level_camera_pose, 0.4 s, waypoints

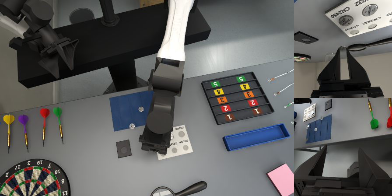R -292 518 334, 49 66 -58, -84 53 -11, 75. L 22 576 86, -13 72 -68, 98 -1 -20, 15. Camera 631, 0 91 41, 100 0 0
R427629334549566442416553489075 L505644272487572432598499480015

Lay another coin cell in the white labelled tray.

L520648268492567426599500490015
